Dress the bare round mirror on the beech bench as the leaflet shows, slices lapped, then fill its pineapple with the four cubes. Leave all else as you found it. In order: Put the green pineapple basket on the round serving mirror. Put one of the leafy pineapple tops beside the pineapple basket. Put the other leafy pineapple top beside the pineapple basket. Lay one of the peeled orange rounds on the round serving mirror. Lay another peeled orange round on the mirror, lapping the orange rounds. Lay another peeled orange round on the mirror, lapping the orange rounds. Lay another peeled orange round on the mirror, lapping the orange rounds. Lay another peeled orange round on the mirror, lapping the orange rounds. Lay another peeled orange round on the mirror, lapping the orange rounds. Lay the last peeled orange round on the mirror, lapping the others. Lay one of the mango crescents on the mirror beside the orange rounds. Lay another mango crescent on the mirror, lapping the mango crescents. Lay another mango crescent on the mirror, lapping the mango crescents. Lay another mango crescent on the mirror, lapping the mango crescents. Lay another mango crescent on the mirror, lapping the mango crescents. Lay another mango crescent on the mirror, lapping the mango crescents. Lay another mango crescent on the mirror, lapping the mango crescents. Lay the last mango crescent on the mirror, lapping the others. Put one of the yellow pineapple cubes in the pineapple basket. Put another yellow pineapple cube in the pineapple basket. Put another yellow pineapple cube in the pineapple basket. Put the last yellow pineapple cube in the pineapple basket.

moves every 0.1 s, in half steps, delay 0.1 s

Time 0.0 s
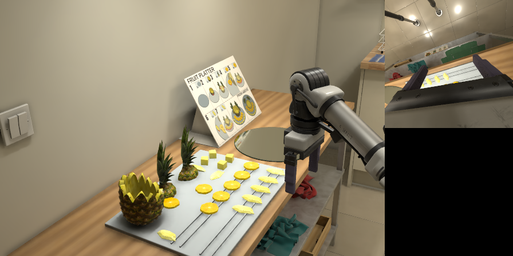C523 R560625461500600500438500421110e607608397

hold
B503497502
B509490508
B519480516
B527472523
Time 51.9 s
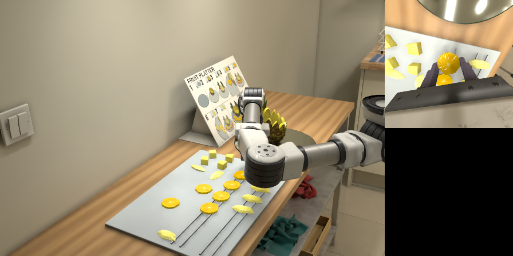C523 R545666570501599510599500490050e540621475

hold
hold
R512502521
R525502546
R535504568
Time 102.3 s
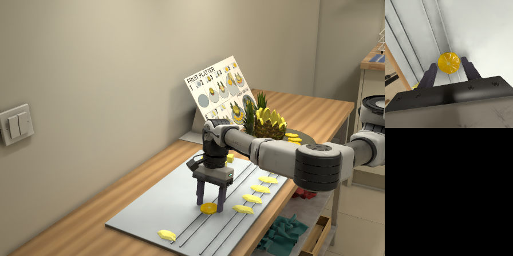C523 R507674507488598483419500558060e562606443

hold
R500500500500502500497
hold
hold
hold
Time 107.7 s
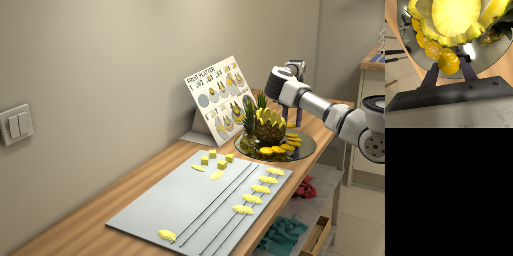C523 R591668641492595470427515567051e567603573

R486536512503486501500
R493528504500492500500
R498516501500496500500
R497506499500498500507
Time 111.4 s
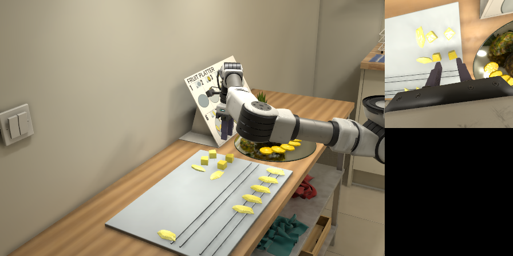C523 R522653582493600499549504587036e537600495

R414546453497544492500
R418546456497542492500
R433544463497536495500
R450540471499526498500
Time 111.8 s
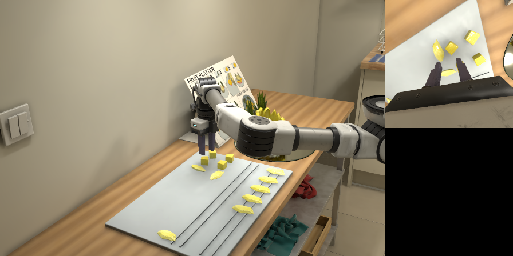C523 R504662573499600500573501568036e536608490

R473526484500516500500
R489510495500506500500
hold
R501498502
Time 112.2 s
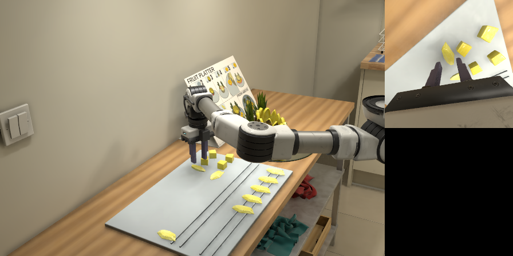C523 R499667571500600499579501561036e536612489

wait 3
R500500500500500500497
R500500500500500500496
R500508500
R502522499500498500500
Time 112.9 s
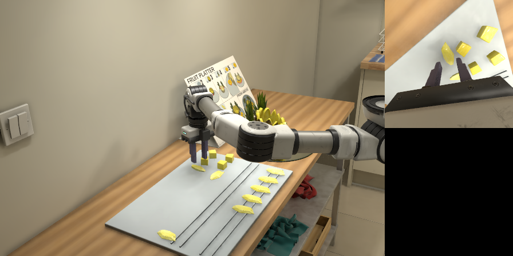C523 R499667571499600499579501561036e536612489

R502534499500496500500
R502538499
R500534500
R500524500
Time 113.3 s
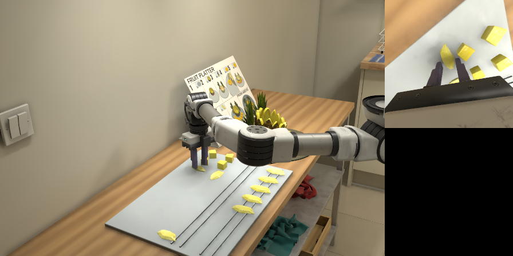C523 R499673571500600499578501562032e536614489

R500514500
R500508500
hold
hold
hold
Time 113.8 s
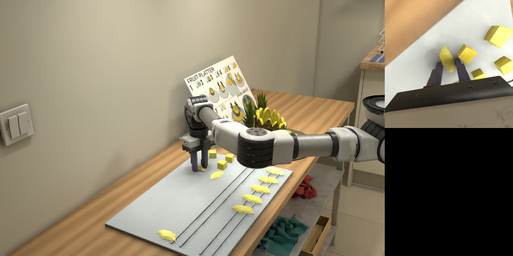C523 R499676571500600500578501562032e536616489

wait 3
R500504500500500500497
hold
R500504500498500501496
hold
R499504498498500501497
hold
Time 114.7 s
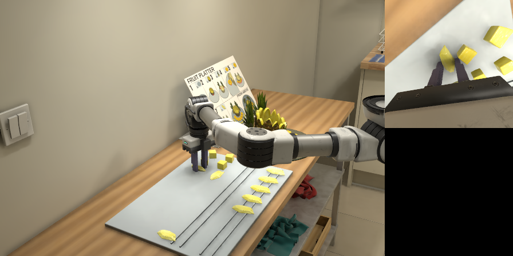C523 R499676571499600499578501562028e536616489

R499494498
R499480498
R500462500500500500500
R500454500
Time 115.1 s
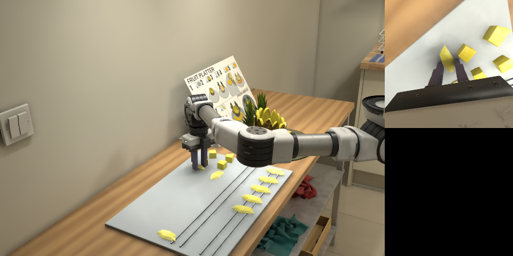C523 R499673570499600499578501562027e536615489

R500460500
hold
hold
hold
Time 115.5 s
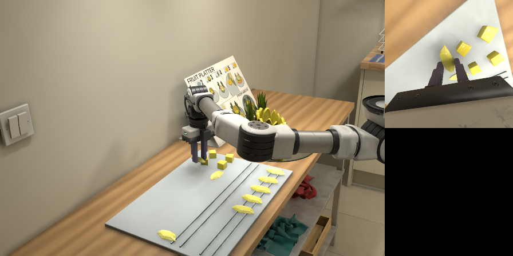C523 R499667570499600499578501562027e536611489

R522498507500494500500e498506501
R548496514500488500500
R569494522500484500500
R581492525500482500500
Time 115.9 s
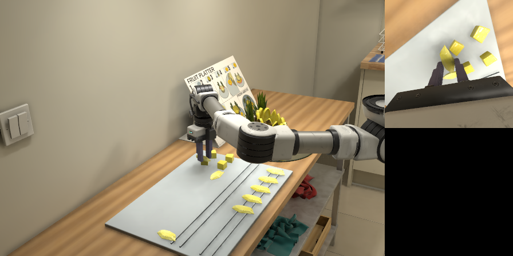C523 R506666572499600499575501566027e536612489

R594492529500480500500
R602492531500478500500
R606492533500476500500
R607490532502474499500
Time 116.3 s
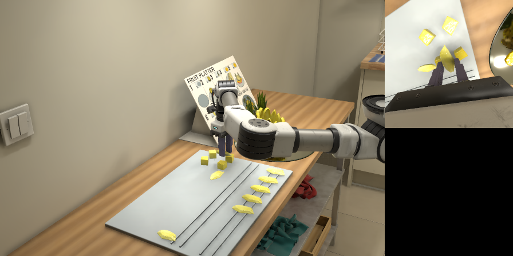C523 R525665578499600499564502577027e536610489

R607492532502474499500
R607496532502476499500
R606504533500476500500
R600514532500476500500
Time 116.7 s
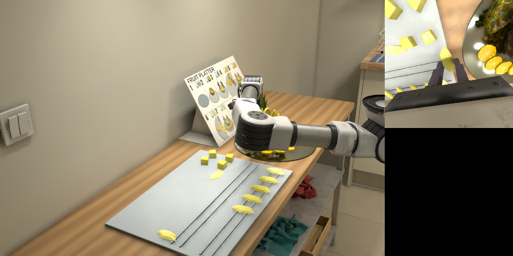C523 R548664584499600500550501587027e536607495

R587528527499480498500
R569540522501484497500
R545548514502490499500
R526548507500494500500
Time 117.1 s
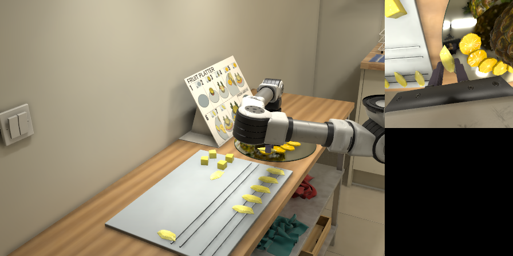C523 R564670590500600499537501593027e535607505

R511540502
R504528502
R500514500
R500504500502500499505
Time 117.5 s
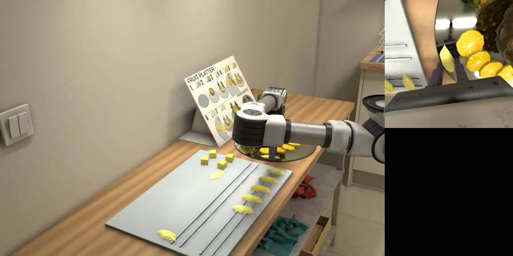C523 R566677590500600499536501593027e535610507

hold
hold
hold
hold
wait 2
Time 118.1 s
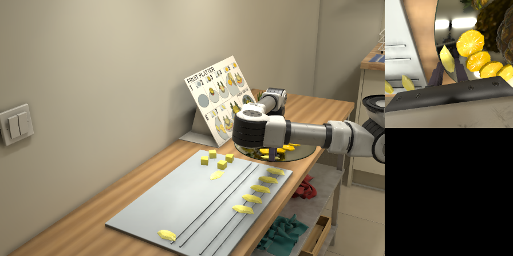C523 R567677590500600499536501593027e535611507

hold
hold
hold
R500484500
R498466497
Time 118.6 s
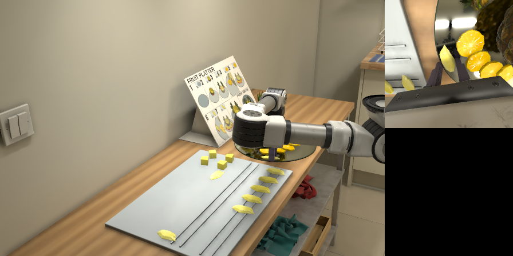C523 R567677590500600499536501593032e535611507

R481454479500502500500e502486467
R463456455500504500503
R446468433500506500500
R436478417500508500500
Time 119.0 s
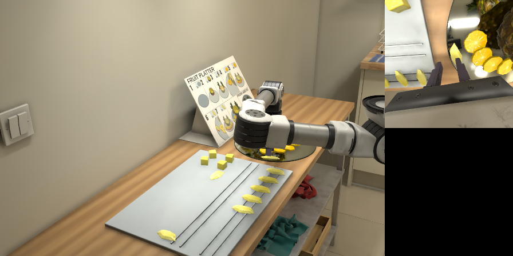C523 R561669584500600500537500593032e535608501

R429488410500510500500
R428494409500510500500
R428498409499508498500
R428498409497508499500e533516411
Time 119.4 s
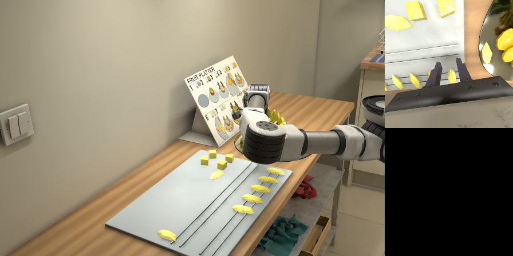C523 R547666566500600500544500590035e539608479

R428496409498508501500e538512415
R429498410500510500500e539514421
R431498409500510500500
R431498409500508500500
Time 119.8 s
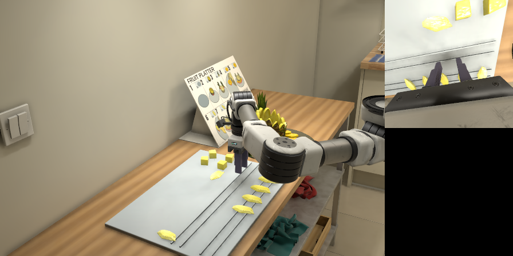C523 R532666548500600500549499587035e547610461

R428498409500508500500
R429496410500508500500
R429498410500508500500
R429498410498510501500
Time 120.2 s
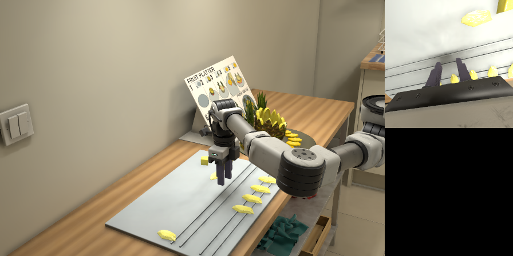C523 R517665529500600501554499584035e555612449

R428498409498510501500
R431496409500508500500
R431498409500508500500
R429498410500508500500e510510489
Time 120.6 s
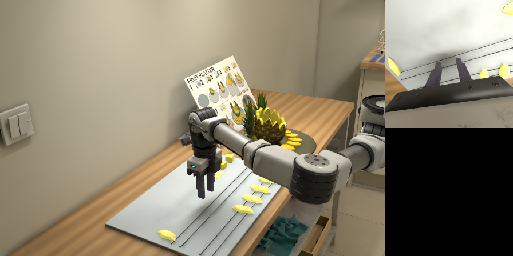C523 R503665511501600501560499580035e560613443

R430498412500510500500
R430498412500510500500
R432502411500508500500
R432504415498508501500
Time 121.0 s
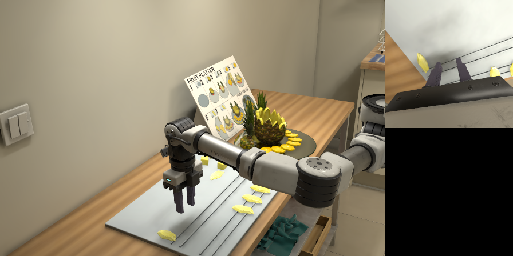C523 R488664492501600501565498576035e561614442

R443510428498506501500
R457514445498506501500
R476512470
hold
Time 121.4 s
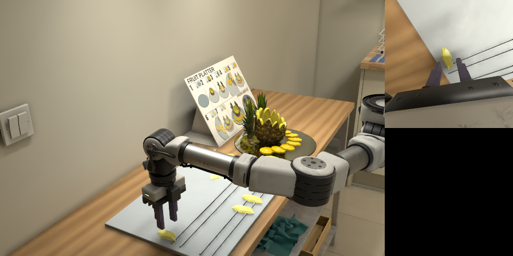C523 R477666478501600501568499573035e559615444

R498500501
R500500500500500500500
hold
hold
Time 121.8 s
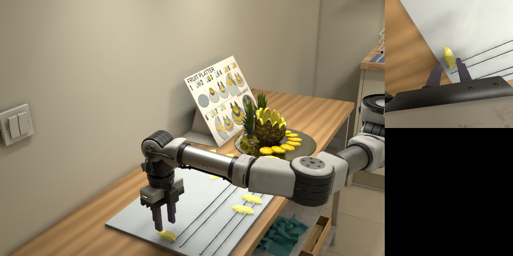C523 R476667478501600501568499573035e559615444

hold
R499514503500494500500
R499530503500490500500
R500540500500490500500
R499536498
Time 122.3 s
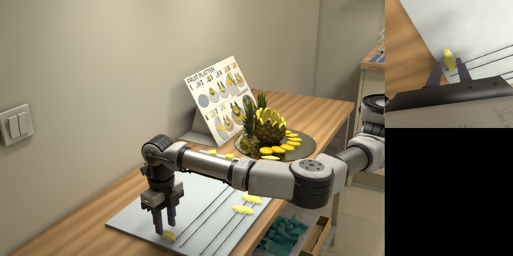C523 R476671478501600501565499576035e559616444

R500528500
R500520500
R500510500
hold
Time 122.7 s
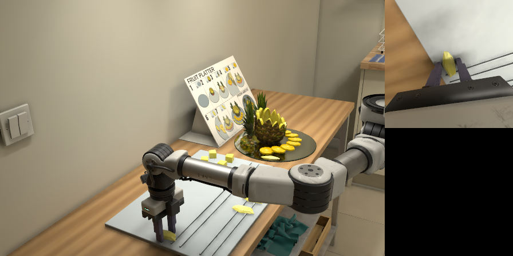C523 R476676478501600501564499577035e559619444

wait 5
R500504500500500500497
hold
hold
hold
hold
R502504499501500497497
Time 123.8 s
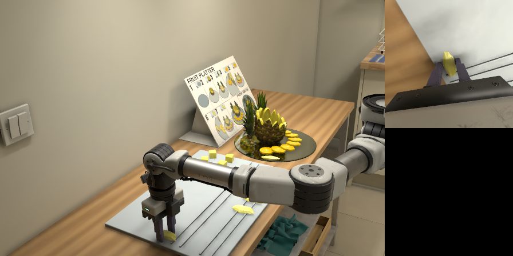C523 R476676478500600501564499577032e559619444

hold
R501504502499500498497
hold
hold
